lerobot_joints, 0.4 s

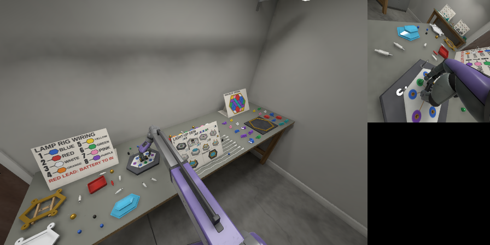R joints -16 85 294 36 -94 -104, 724 305 931, 0 0 -100, -49 87 0, 26, tips 15 27 122, 24 68 123, 6 69 123, -8 32 78, -18 32 70. Torso joints 706. Base. Camera 43 154 1703, 80 -17 -57, -21 -98 0
{"j1.pos": -16.2, "j2.pos": 84.6, "j3.pos": 294.3, "j4.pos": 35.8, "j5.pos": -93.6, "j6.pos": -103.7, "grip.pos": 28, "thumb_x.pos": 15.2, "thumb_y.pos": 26.9, "thumb_z.pos": 122.3, "index_x.pos": 23.9, "index_y.pos": 68.0, "index_z.pos": 123.3, "middle_x.pos": 6.4, "middle_y.pos": 68.8, "middle_z.pos": 123.1, "ring_x.pos": -8.2, "ring_y.pos": 31.5, "ring_z.pos": 78.1, "little_x.pos": -18.0, "little_y.pos": 32.2, "little_z.pos": 70.2, "t1.pos": 705.9, "forward.pos": 0.0, "left.pos": 0.0, "turn_left.pos": 0.0}

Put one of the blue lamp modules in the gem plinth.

{"j1.pos": -19.5, "j2.pos": 86.0, "j3.pos": 270.0, "j4.pos": 36.8, "j5.pos": -89.9, "j6.pos": -96.2, "grip.pos": 28, "thumb_x.pos": 14.5, "thumb_y.pos": 26.9, "thumb_z.pos": 122.3, "index_x.pos": 24.0, "index_y.pos": 68.2, "index_z.pos": 123.3, "middle_x.pos": 6.4, "middle_y.pos": 68.8, "middle_z.pos": 123.1, "ring_x.pos": -8.2, "ring_y.pos": 31.4, "ring_z.pos": 77.7, "little_x.pos": -17.7, "little_y.pos": 32.5, "little_z.pos": 70.6, "t1.pos": 705.9, "forward.pos": 0.0, "left.pos": 0.0, "turn_left.pos": 0.0}
